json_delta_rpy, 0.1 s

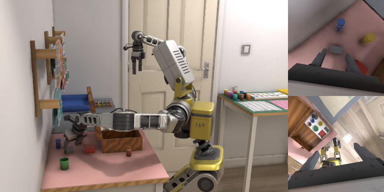R 356 -189 377, 0 0 -100, 0 -100 0, 110. L 568 277 50, 48 -25 -84, -46 -89 0, 60. Base. Camera -196 1631 716, 26 -93 -25, -96 -27 2

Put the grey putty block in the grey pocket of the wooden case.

{"left": {"position": {"x": 3.0, "y": -1.2, "z": -3.3}}}
